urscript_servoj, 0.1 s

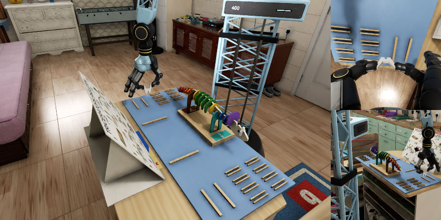R joints 36 58 -7 112 36 11 -42, 484 -379 870, 1 0 -100, 84 -54 1, 37, tips 0 -31 158, 30 105 171, 0 29 160, -30 105 172. Torso joints 727. Base. Camera 1263 129 1348, -74 -38 -56, -46 89 -1
servoj([0.6207, 1.0197, -0.1298, 1.9581, 0.6209, 0.1990, -0.7329])
rq_move(193)
set_thumb([0.000, -0.031, 0.158])
set_index([0.030, 0.105, 0.171])
set_middle([0.000, 0.029, 0.160])
set_ring([-0.030, 0.105, 0.172])
set_torso([0.727])
set_base([0.000, 0.000, 0.0000])

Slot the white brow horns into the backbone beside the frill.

servoj([0.5274, 0.9527, -0.1503, 2.0208, 0.6350, 0.2120, -0.6718])
rq_move(217)
set_thumb([0.000, -0.027, 0.156])
set_index([0.030, 0.098, 0.176])
set_middle([0.000, 0.023, 0.157])
set_ring([-0.030, 0.098, 0.175])
set_base([0.000, 0.000, -0.0002])
